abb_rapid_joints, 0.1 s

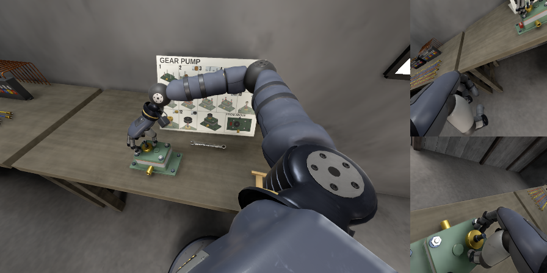R joints 93 47 -102 100 106 -46 -27, 527 -115 963, 0 0 -100, 30 95 0, 43, tips 14 18 124, 24 75 125, 6 76 126, -10 41 64, -21 39 59. L joints 87 100 -70 120 105 -68 -10, 401 400 1099, 0 0 -100, -86 51 0, 9, tips 18 -30 107, 18 -64 108, 6 -43 74, -10 -40 66, -22 -39 60. Torso joints 702. Base. Head -42 48. Camera 109 -53 1412, 50 -45 -74, -67 -74 0
T_ROB_R: MoveAbsJ [92.9,46.8,-101.7,100.3,106.0,-45.8,-26.7], vmax, fine, tool0;
T_ROB_R: g_MoveTo 42.9;
T_ROB_R: Set_thumb [14.4,17.6,124.2];
T_ROB_R: Set_index [24.1,75.3,125.2];
T_ROB_R: Set_middle [6.1,75.9,125.7];
T_ROB_R: Set_ring [-9.9,41.0,63.5];
T_ROB_R: Set_little [-21.5,39.1,59.2];
T_ROB_L: MoveAbsJ [87.0,99.9,-69.6,119.5,105.4,-68.3,-10.0], vmax, fine, tool0;
T_ROB_L: g_MoveTo 8.6;
T_ROB_L: Set_thumb [17.6,-30.1,106.6];
T_ROB_L: Set_index [17.9,-64.2,107.9];
T_ROB_L: Set_middle [5.9,-43.1,74.4];
T_ROB_L: Set_ring [-10.1,-39.9,66.1];
T_ROB_L: Set_little [-21.6,-39.2,59.9];
Set_torso [702.4];
Set_base [0.0,0.0,0.0];
Set_head [-41.9,48.0];

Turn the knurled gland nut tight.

T_ROB_R: MoveAbsJ [92.4,46.5,-100.9,99.5,107.4,-46.8,-29.5], vmax, fine, tool0;
T_ROB_R: g_MoveTo 43.3;
T_ROB_R: Set_thumb [14.0,17.2,124.1];
T_ROB_R: Set_index [24.1,75.5,125.2];
T_ROB_R: Set_middle [6.1,75.9,125.6];
T_ROB_R: Set_ring [-9.9,41.0,65.2];
T_ROB_R: Set_little [-20.8,38.8,59.7];
T_ROB_L: g_MoveTo 9.0;
T_ROB_L: Set_thumb [17.5,-30.1,106.6];
T_ROB_L: Set_index [17.4,-64.4,107.3];
T_ROB_L: Set_middle [6.7,-43.3,74.6];
T_ROB_L: Set_ring [-10.2,-40.1,65.7];
T_ROB_L: Set_little [-21.4,-39.2,59.9];
